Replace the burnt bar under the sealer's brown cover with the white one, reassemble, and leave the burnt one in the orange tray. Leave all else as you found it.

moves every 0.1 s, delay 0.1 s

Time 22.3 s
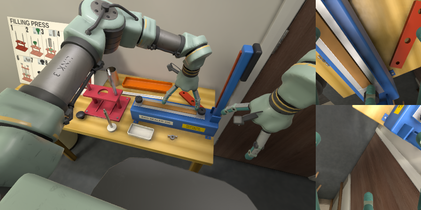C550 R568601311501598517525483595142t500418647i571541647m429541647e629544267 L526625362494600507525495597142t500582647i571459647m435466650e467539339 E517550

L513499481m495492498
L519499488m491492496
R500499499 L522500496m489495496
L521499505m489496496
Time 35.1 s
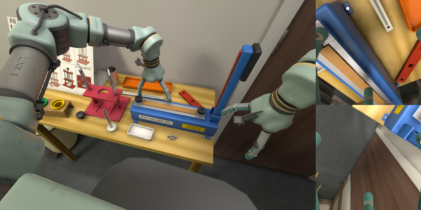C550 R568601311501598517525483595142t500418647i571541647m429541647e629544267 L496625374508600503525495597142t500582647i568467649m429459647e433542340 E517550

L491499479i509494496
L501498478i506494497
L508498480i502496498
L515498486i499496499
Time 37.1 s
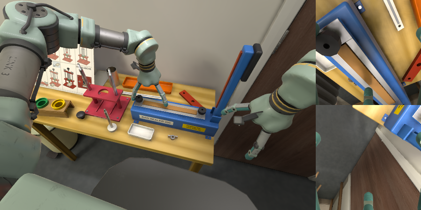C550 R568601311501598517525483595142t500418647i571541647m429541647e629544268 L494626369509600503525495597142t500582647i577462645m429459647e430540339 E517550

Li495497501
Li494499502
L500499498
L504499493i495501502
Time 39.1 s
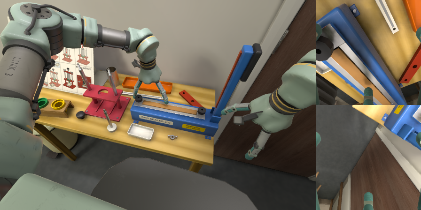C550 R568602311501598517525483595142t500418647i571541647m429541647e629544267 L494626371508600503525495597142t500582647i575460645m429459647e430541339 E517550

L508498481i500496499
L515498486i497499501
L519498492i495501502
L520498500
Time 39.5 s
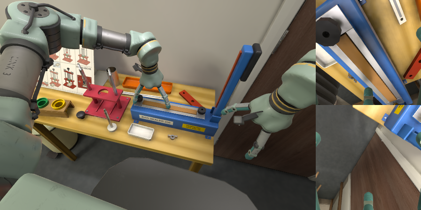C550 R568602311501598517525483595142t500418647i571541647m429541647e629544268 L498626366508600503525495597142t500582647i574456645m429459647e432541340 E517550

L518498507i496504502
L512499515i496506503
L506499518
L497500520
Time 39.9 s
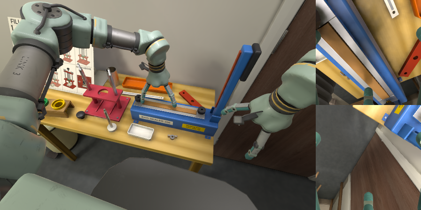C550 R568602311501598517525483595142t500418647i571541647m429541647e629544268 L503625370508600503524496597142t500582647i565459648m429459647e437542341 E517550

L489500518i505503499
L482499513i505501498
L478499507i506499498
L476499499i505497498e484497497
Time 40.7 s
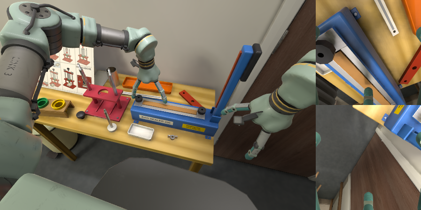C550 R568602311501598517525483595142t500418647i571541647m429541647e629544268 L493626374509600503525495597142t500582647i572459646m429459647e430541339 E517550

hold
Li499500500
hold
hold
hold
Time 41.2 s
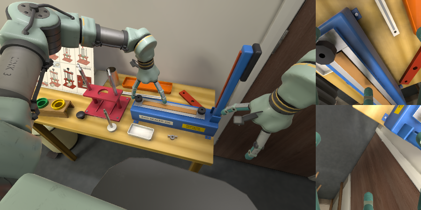C550 R568602311501598517525483595142t500418647i571541647m429541647e629544268 L493626374508600503525495597142t500582647i571459646m429459647e430541339 E517550

L500498499
hold
L500498499
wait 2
L498492499
L497486500
L496478502503500500500
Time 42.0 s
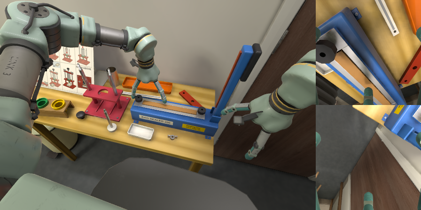C550 R568602311501598517525483595142t500418647i571541647m429541647e629544268 L492625374508600503525495597142t500582647i571459646m429459647e430541339 E517550

L496476505506499499500
L495477514510499499500
L492483522512498499500
L489495532514498499500
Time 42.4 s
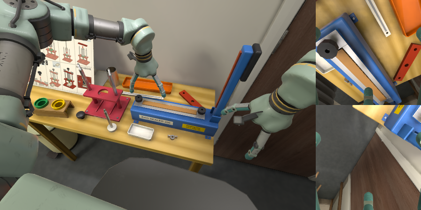C550 R568602311501598517525483595142t500418647i571541647m429541647e629544268 L491617379509599512524486596142t500582647i571459646m429459647e427535338 E517550

L487509538515497499500
L487525540517497499500
L488536538520497498500
L489542532520497498500
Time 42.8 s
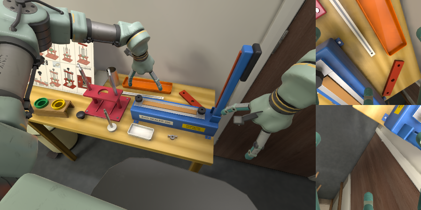C550 R568602311501598517525483595142t500418647i571541647m429541647e629544268 L487623393510594531520467592142t500582647i571459646m429459647e426541338 E517550

L491542525519497498500
L495538515516498499500
L497533506512499499500
L500526500508499499500
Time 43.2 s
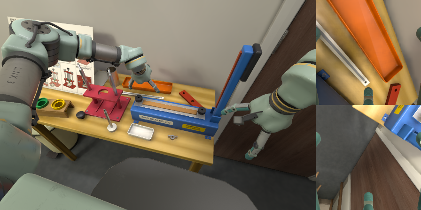C550 R568602311501598517525483595142t500418647i571541647m429541647e629544268 L484637400510586549517450585142t500582647i571459646m429459647e425552339 E517550

L500520499
L500511498
L500505499e505504501
Le505498501
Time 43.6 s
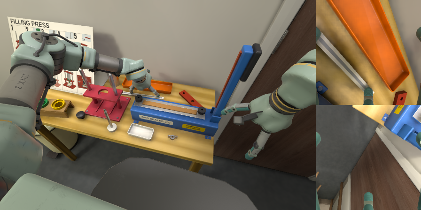C550 R568602311501598517525483595142t500418647i571541647m429541647e629544268 L484642401510585552516447583142t500582647i571459646m429459647e426556339 E517550

hold
hold
hold
L499501498
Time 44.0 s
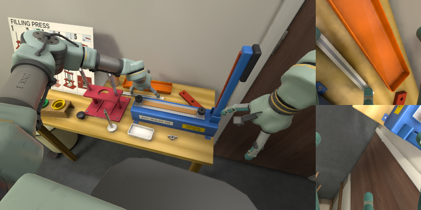C550 R568602311501598517525483595142t500418647i571541647m429541647e629544268 L484643401510585552516447583142t500582647i571459646m429459647e426556339 E517550

L499503497
L499504494
L499502492500501500500
L499500490
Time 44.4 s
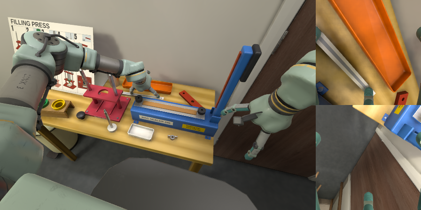C550 R568602311501598517525483595142t500418647i571541647m429541647e629544268 L484644400510584552516446583142t500582647i571460647m429460647e426556339 E517550

L498497490
L498493493i500498500m500498500
L499489496
L499489498
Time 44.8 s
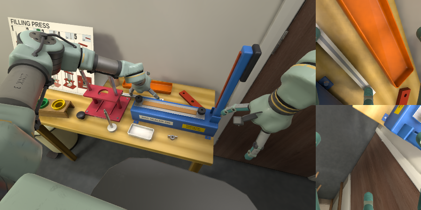C550 R568602311501599517525483595142t500418647i571541647m429541647e629544268 L484642397511585552516447583142t500582647i571459646m429459647e424555338 E517550

L500493498
hold
Li500501500m500501500
hold
L500498499t500496500i496503500m504503500
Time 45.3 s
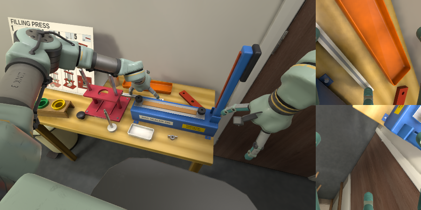C550 R568602311501598517525483595142t500418647i571541647m429541647e629544268 L484641397511585552517447583142t500582647i571459647m429459647e424554338 E517550

L500493499500501501500t500488500i489506500m511506500
L500486499499501501500t500488500
L499479498497503502500t500490500i490505500m509505500
L499475497495506503500t500494500i490505500m509505500
L498474493494508503500t500495500i490506500m509505500
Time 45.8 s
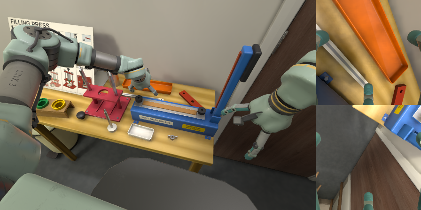C550 R568602311501598517525483595142t500418647i571541647m429541647e629544268 L484637397510586550519449584119t500568647i558466647m441466647e423550338 E517550

L498475489493509504500t500495500i490506500m509505500
L498476486492510504500t500494500i490506500m509505500
L498476484491510505500t500492500i490506500m509505500
L498477483491510505500t500492500i490506500m509505500
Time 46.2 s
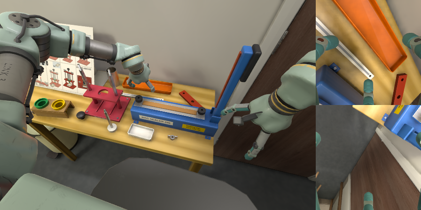C550 R568602311501598517525483595142t500418647i571541647m429541647e629544268 L483629394511590542531457585096t500561647i546473647m452473647e422543337 E517550

L497478482492510505500t500491500i490506500m510505500
L497480481492510504500t500492500i490506500m510506500
L497480480492510504500t500492500i489506500m510506500
L497482479491510505500t500489500i490506500m511507500
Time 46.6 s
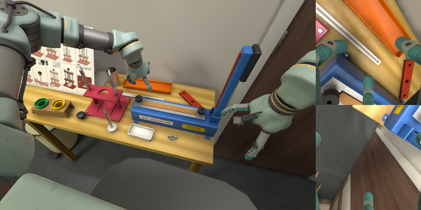C550 R568602311501598517525483595142t500418647i571541647m429541647e629544268 L482622388511594531543467584071t500550647i534480647m464479647e420536336 E517550

L497484478492510505500t500488500i495503500m506504500
L497486477492509505500t500488500i496502500m506503500e502486497
L497489475492509504500t500491499i499501499m502501499e501488497
L497492474492509504500t500491497i487507495m514508495
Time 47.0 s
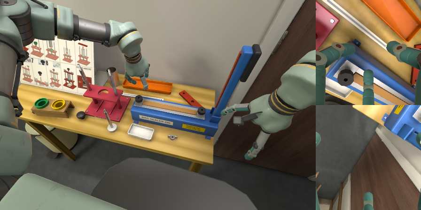C550 R568602311501598517525483595142t500418647i571541647m429541647e629544268 L481617380508597521554478581049t500536647i526485647m473484647e420531334 E517550

L497495474492510504500t500496500i499501500m502501500
L496499474492510505500t500493499i493504498m508505498
L496503475492510505500t500484495i484509492m516510492
L497509477492509505500t500500501i504498501m496498501
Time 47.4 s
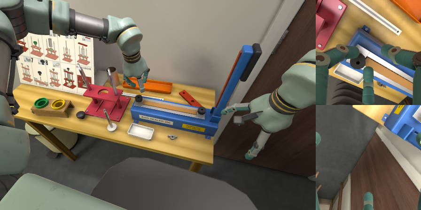C550 R568602311501598517525483595142t500418647i571541647m429541647e629544268 L480615371505599511564488576032t500527645i519489645m481489645e420529334 E517550

L498514481492509504500
L498518487493508503500i513493505
L499519493495506503500
L499519497497504502500e507517506
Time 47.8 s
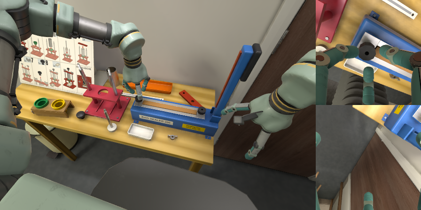C550 R568602311501598517525483595142t500418647i571541647m429541647e629544268 L479620365501600502572498569040t500529647i524486646m476487646e422531335 E517550

L500515498e503519505
L499510499
hold
hold
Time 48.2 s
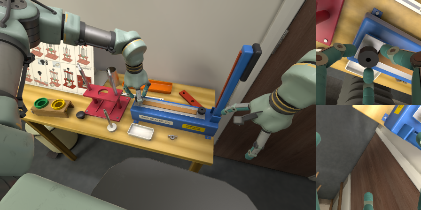C550 R568602311501598517525483595142t500418647i571541647m429541647e629544268 L479626365500600500574501567042t500529647i525486646m475486646e422536336 E517550

hold
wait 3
L501499499
hold
hold
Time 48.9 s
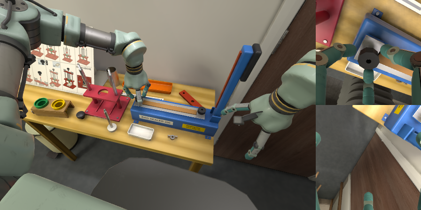C550 R568602311501598517525483595142t500418647i571541647m429541647e629544268 L479626365500600500574500567042t500529647i525486646m475486646e422536336 E517550

hold
Lt500495500i497502500m504502500
L499498498t500494500i496502500
L499497498t500494500i496502500m504502500
Lt500494500i496502500m504502500
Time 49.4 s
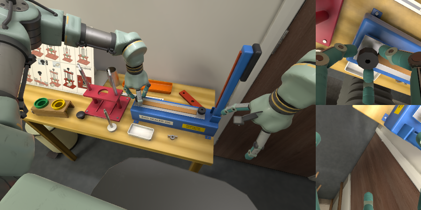C550 R568602311501598517525483595142t500418647i571541647m429541647e629544268 L479626365500600500574500567036t500525647i523487646m477487647e422536336 E517550

Lt500494500i496502500m504502500
Lt500499499i496502500m504502500
L500499498500498500500t500496498i497502499m503502499
L500499498500493500500t500492496i492505496m508505496
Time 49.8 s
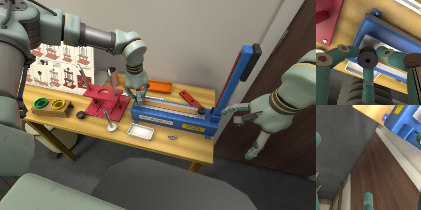C550 R568602311501598517525483595142t500418647i571541647m429541647e629544268 L479626365500600500574500567029t500522647i520488647m480489647e422536336 E517550

L500499499500486500500t500488495i487507493m513507493
L500498499500481500500t500487495i486508493m513508493
L499498499500479500500t500488495
L499498498501479500500i487507494
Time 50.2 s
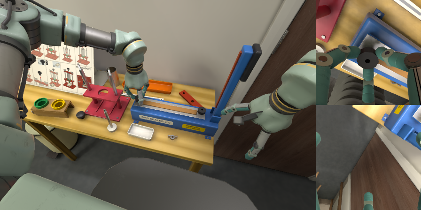C550 R568602311501598517525483595142t500418647i571541647m429541647e629544268 L479626365500600500565500576027t500520646i520489646m481489646e422536336 E517550

L499498498500479500500
L500498498500479500500
L500498498500479500500
L500498498500479500500
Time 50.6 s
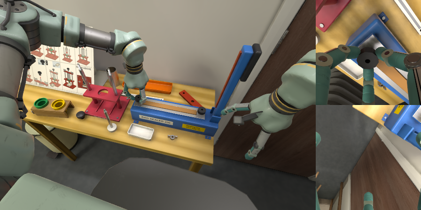C550 R568602311501598517525483595142t500418647i571541647m429541647e629544268 L479625365500600500540500591027t500520646i519489646m481489646e421537336 E517550

L499497498500481500500
L499495498500487500500
L499493498500493500500
L500492498
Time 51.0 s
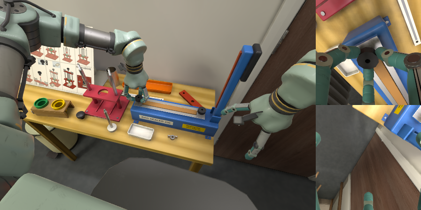C550 R568602311501598517525483595142t500418647i571541647m429541647e629544267 L479625365500600500521500598027t500520647i519489646m481490646e421537336 E517550

L500491498
L500491498
L500491499
L500491499
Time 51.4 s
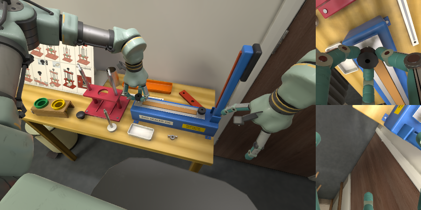C550 R568602311501598517525483595142t500418647i571541647m429541647e629544268 L479622365500600500520500598027t500520646i519489646m481489646e421536336 E517550

L500491499
L500491499
L499491499
L499492499
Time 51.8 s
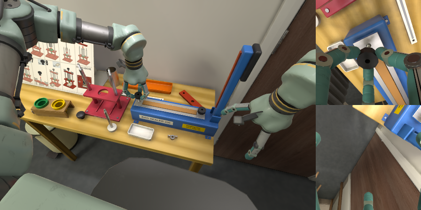C550 R568602311501598517525483595142t500418647i571541647m429541647e629544268 L479620365500600500520500598027t500520646i519489646m481489646e420535336 E517550

hold
hold
hold
L505498501
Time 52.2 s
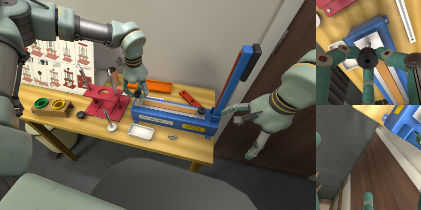C550 R568602311501598517525483595142t500418647i571541647m429541647e629544268 L479618365500600500520500598027t500520646i519489646m481489646e420534335 E517550

L512498505501499500500
L522499510500498500500
L531501515500497500500
L538505518500497500500
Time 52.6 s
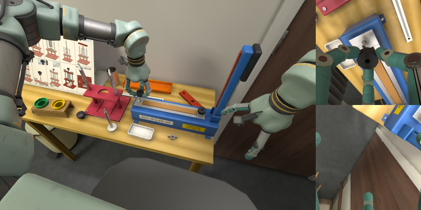C550 R568602311501598517525483595142t500418647i571541647m429541647e629544268 L484618367500600500519500598027t500520646i519489646m481489646e427535337 E517550

L542509520501496500500
L543515521501495500500
L543519521501495500500
L541524519500496500500
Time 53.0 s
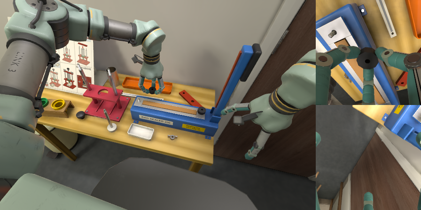C550 R568602311501598517525483595142t500418647i571541647m429541647e629544268 L496621374500600500515500599027t500520646i519489646m481489646e439538340 E517550

L538527517500496500500
L534532514501496499500
L529536511501496499500
L519539507501496499500i487508493m514507493
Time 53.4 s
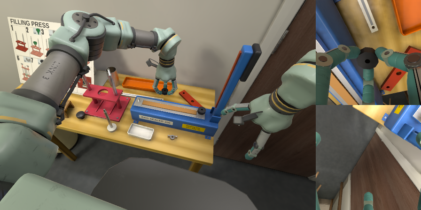C550 R568602311501598517525483595142t500418647i571541647m429541647e629544268 L511633381500600499509501600027t500520646i519489646m481489646e459551341 E517550

L510538503501496500500
L502532500
L500524499
L498516499
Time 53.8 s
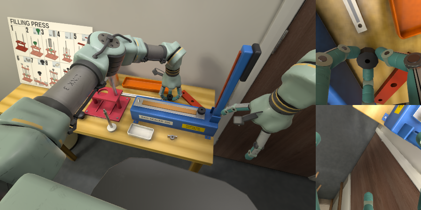C550 R568602311501598517525483595142t500418647i571541647m429541647e629544268 L515646382500600500505500600027t500520646i520489646m482489646e465560340 E517550

L499510499
L499505498
hold
hold
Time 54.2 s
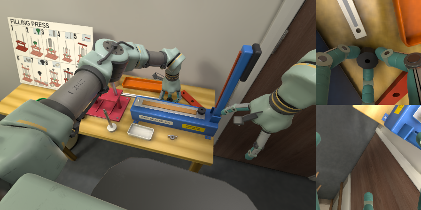C550 R568602311501598517525483595142t500418647i571541647m429541647e629544268 L515649382500600500505500600027t500520646i520489646m482489646e466562340 E517550

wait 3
L497499498
hold
Lt500489496m512508494
hold
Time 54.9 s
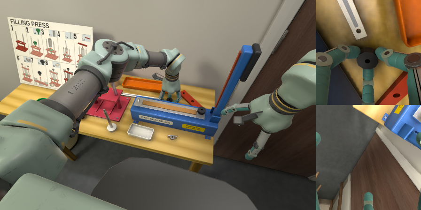C550 R568602311501598517525483595142t500418647i571541647m429541647e629544268 L515650382500600500505500600027t500520646i520489646m482489646e465562340 E517550

hold
Lt500494498i493504497m507504497
Lt500500499i500500501m501500500
Lt500501500i501499500m499499500
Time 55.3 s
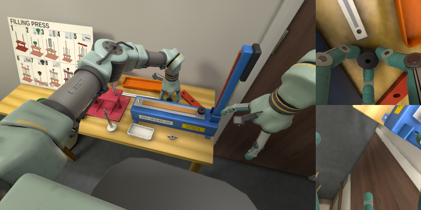C550 R568602311501598517525483595142t500418647i571541647m429541647e629544268 L515650382500600500505500600027t500521647i520489646m481489646e465562340 E517550

Lt500502500i502499500m498498500
Lt500503500i503498500m497498500
Lt500507500i505497500m495497500
hold
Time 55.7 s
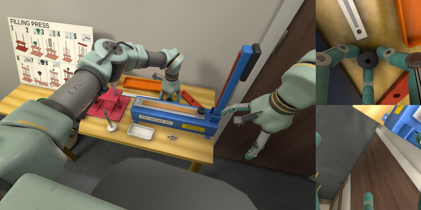C550 R568602311501598517525483595142t500418647i571541647m429541647e629544268 L515650382500600500505500600034t500524647i523487646m478487646e465562340 E517550

Li502499500
hold
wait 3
L498495499
L498488499
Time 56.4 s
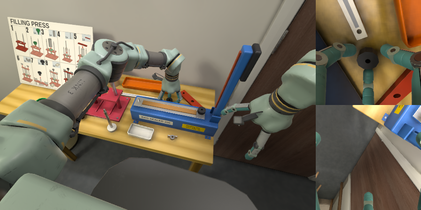C550 R568602311501598517525483595142t500418647i571541647m429541647e629544268 L515650382500600500505500600043t500529647i526486646m475485646e465562340 E517550

L499480498500502499500
L499474498500505499500
L501470495500509499500
L505468490500512499500
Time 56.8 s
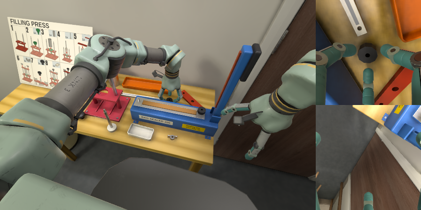C550 R568602311501598517525483595142t500418647i571541647m429541647e629544268 L515644382500600500508500600043t500529647i526486646m475485646e463557341 E517550

L510467485500515498500
L514467481499518498500
L516467479499520497500
L518466476499522497500
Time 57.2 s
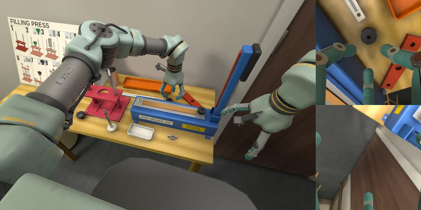C550 R568602311501598517525483595142t500418647i571541647m429541647e629544268 L519633378502600500526500596043t500529647i526486646m475485646e461549341 E517550

L520467475500523497500
L521468473500523497500
L523472471500523497500
L525474468500522497500
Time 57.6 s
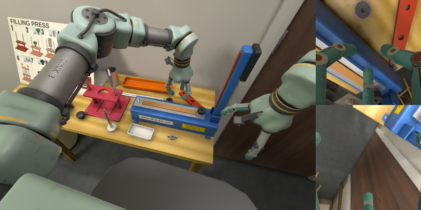C550 R568602311501598517525483595142t500418647i571541647m429541647e629544268 L526622369506600499551498586043t500529647i526486646m475485646e462541340 E517550

L528479465500523497500
L529485463499523497500
L528492464499522498500
L526499468499520498500
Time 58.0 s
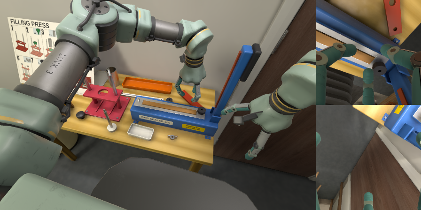C550 R568602311501598517525483595142t500418647i571541647m429541647e629544268 L536615358508600496573496569043t500529647i526486646m475485646e467538339 E517550

L521506473500517498500
L516513480500515498500
L510517487500512498500
L506519492500509498500
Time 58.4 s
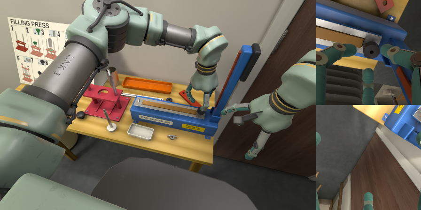C550 R568602311501598517525483595142t500418647i571541647m429541647e629544268 L543617350509599495584495554043t500529647i526486646m475485646e471539338 E517550

L502519495500506499500
L500517498
L499512499
L498506499
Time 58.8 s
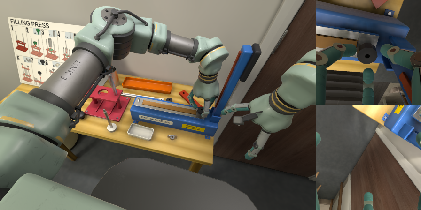C550 R568602311501598517525483595142t500418647i571541647m429541647e629544268 L545625348510599493589494546043t500529647i526486646m475485646e473544338 E517550

hold
hold
L498499499
hold
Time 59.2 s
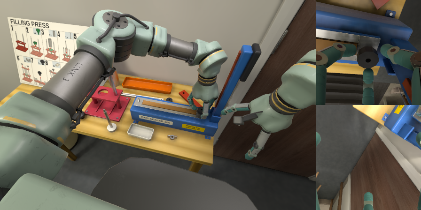C550 R568602311501598517525483595142t500418647i571541647m429541647e629544268 L545626348510599494589494546043t500529647i526486646m475485646e473545338 E517550

hold
hold
L499499500
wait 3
Lt500495499i497501500m503502500
L498498499t500494499i496502500m504502500
L497498498t500494500i496502500m504502500
